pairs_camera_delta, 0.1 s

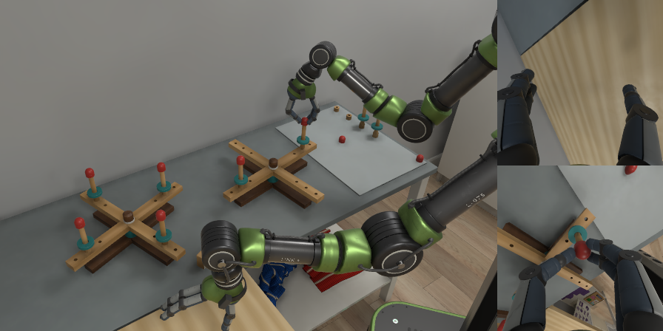R 182 -154 1557, 13 78 62, 99 -11 -6, 14, tips 0 -14 142, 12 17 146, -12 17 146. L -113 335 1026, -53 70 48, 84 36 40, 126, tips 0 75 145, 12 -74 147, -12 -74 147. Base. Camera 1033, 1 -79 -62

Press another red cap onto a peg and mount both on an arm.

R: position x=+0 y=+5 z=+4 grip=-13 thumb thumb_x=+0 thumb_y=+26 thumb_z=-15 index index_x=+0 index_y=-25 index_z=-12 middle middle_x=+0 middle_y=-25 middle_z=-12 | L: position x=+0 y=+0 z=+0 | base forward=+0 left=+0 turn_left=+0.0
